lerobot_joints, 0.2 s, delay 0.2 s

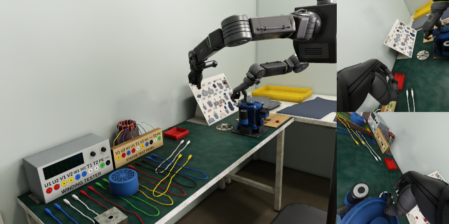R joints 39 24 -73 102 21 -60 38, 455 27 183, 2 2 -100, 80 60 3, 13, tips 15 22 91, 15 58 92, 6 37 61, -8 35 53, -19 34 48. L joints 101 73 -120 102 103 -34 -22, 508 322 320, 0 0 -100, -76 65 -1, 4, tips 14 -27 90, 15 -48 92, 5 -38 52, -9 -35 47, -18 -35 42. Torso joints 871. Base. Camera -338 1377 627, 68 -67 -29, -72 -69 -8
{"right_j1.pos": 38.6, "right_j2.pos": 24.4, "right_j3.pos": -72.6, "right_j4.pos": 102.4, "right_j5.pos": 20.8, "right_j6.pos": -60.0, "right_j7.pos": 38.5, "right_grip.pos": 16, "right_thumb_x.pos": 14.5, "right_thumb_y.pos": 21.5, "right_thumb_z.pos": 90.9, "right_index_x.pos": 14.9, "right_index_y.pos": 57.6, "right_index_z.pos": 92.0, "right_middle_x.pos": 5.5, "right_middle_y.pos": 36.6, "right_middle_z.pos": 61.1, "right_ring_x.pos": -8.5, "right_ring_y.pos": 34.6, "right_ring_z.pos": 53.1, "right_little_x.pos": -18.5, "right_little_y.pos": 33.9, "right_little_z.pos": 47.9, "left_j1.pos": 101.0, "left_j2.pos": 73.2, "left_j3.pos": -120.3, "left_j4.pos": 101.9, "left_j5.pos": 102.7, "left_j6.pos": -34.0, "left_j7.pos": -21.7, "left_grip.pos": 4, "left_thumb_x.pos": 14.0, "left_thumb_y.pos": -26.6, "left_thumb_z.pos": 90.4, "left_index_x.pos": 15.3, "left_index_y.pos": -48.0, "left_index_z.pos": 91.7, "left_middle_x.pos": 5.3, "left_middle_y.pos": -37.7, "left_middle_z.pos": 52.5, "left_ring_x.pos": -8.7, "left_ring_y.pos": -35.2, "left_ring_z.pos": 47.2, "left_little_x.pos": -18.3, "left_little_y.pos": -35.2, "left_little_z.pos": 42.4, "t1.pos": 870.7, "forward.pos": 0.0, "left.pos": 0.0, "turn_left.pos": 0.0}

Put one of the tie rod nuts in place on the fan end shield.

{"right_j1.pos": 43.1, "right_j2.pos": 28.8, "right_j3.pos": -69.4, "right_j4.pos": 110.0, "right_j5.pos": 29.6, "right_j6.pos": -65.5, "right_j7.pos": 34.7, "right_grip.pos": 16, "right_thumb_x.pos": 14.6, "right_thumb_y.pos": 21.6, "right_thumb_z.pos": 90.9, "right_index_x.pos": 14.3, "right_index_y.pos": 57.7, "right_index_z.pos": 92.0, "right_middle_x.pos": 5.5, "right_middle_y.pos": 36.5, "right_middle_z.pos": 62.0, "right_ring_x.pos": -8.4, "right_ring_y.pos": 34.3, "right_ring_z.pos": 54.9, "right_little_x.pos": -18.4, "right_little_y.pos": 33.6, "right_little_z.pos": 49.0, "left_j1.pos": 101.0, "left_j2.pos": 73.1, "left_j3.pos": -120.3, "left_j4.pos": 101.9, "left_j5.pos": 102.6, "left_j6.pos": -34.0, "left_j7.pos": -21.6, "left_grip.pos": 0, "left_thumb_x.pos": 15.5, "left_thumb_y.pos": -34.5, "left_thumb_z.pos": 86.8, "left_index_x.pos": 16.4, "left_index_y.pos": -40.4, "left_index_z.pos": 87.5, "left_middle_x.pos": 5.3, "left_middle_y.pos": -37.2, "left_middle_z.pos": 53.2, "left_ring_x.pos": -8.3, "left_ring_y.pos": -34.9, "left_ring_z.pos": 47.6, "left_little_x.pos": -18.0, "left_little_y.pos": -35.2, "left_little_z.pos": 42.3, "t1.pos": 870.7, "forward.pos": 0.0, "left.pos": 0.2, "turn_left.pos": 0.0}
